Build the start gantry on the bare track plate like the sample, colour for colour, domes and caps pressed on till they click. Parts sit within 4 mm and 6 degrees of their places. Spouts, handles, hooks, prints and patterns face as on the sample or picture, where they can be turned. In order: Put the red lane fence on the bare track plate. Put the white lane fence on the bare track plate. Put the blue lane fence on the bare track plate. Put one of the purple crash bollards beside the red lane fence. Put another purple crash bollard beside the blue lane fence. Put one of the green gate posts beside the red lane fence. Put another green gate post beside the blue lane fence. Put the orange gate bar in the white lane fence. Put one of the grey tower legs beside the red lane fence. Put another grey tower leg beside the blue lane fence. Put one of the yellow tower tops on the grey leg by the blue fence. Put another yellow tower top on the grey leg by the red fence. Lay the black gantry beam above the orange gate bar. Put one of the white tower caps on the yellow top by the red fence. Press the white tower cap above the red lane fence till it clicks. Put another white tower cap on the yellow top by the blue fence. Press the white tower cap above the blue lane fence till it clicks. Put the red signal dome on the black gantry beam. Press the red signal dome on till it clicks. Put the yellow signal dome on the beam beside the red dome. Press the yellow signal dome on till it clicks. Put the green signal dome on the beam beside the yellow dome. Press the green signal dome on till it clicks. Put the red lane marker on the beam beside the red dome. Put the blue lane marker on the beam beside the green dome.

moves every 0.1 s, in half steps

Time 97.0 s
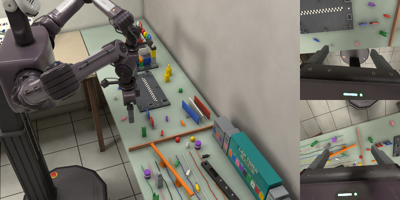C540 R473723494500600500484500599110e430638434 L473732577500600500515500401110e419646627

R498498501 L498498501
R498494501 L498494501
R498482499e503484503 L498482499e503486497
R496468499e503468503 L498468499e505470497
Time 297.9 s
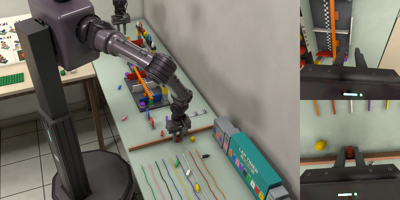C540 R525794521500600500406500467022e503663483 L448751710500600500405500468025e384648689

R498450499
R497438503
R493424517
R489416534
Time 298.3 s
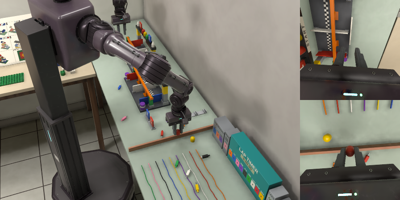C540 R525781522500600500406500467022e497658476 L448751709500600500405500468025e384648689

R485416554
R481422569
R478432579
R476440587
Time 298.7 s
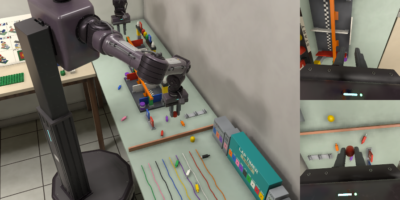C540 R521764536500600500406500467022e497657476 L448751710500600500405500468025e384648689

R475444591500500500500
R473448592
R472454594e556500576
R474458596
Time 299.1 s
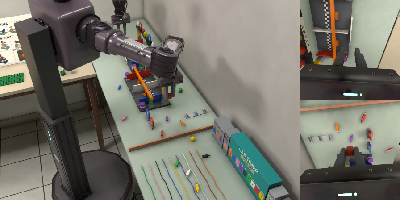C540 R516752557500600500406500467022e507658488 L448751710500600500405500468025e384648689

R473462598
R473466598e547488600
R473468598e541470607 Le504502499
R472468600e531456614
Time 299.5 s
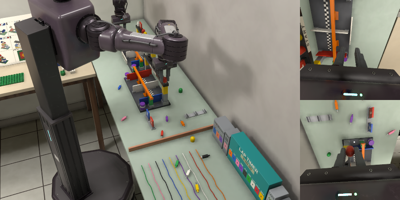C540 R510745579500600500406500467022e518655510 L448751710500600500405500468025e384648689

R471472600e519448619
R472476600e506442620
R474482601e494452619
R472484600e488476611
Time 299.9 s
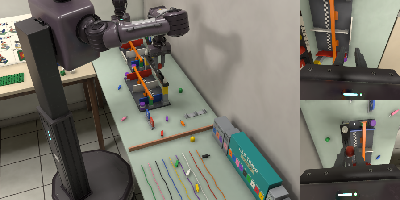C540 R505739602500600500406500467022e519643535 L448751710500600500405500468025e384648689

R472488600e484496603
R474496596e476502601
R477502585e474508588
R480506573
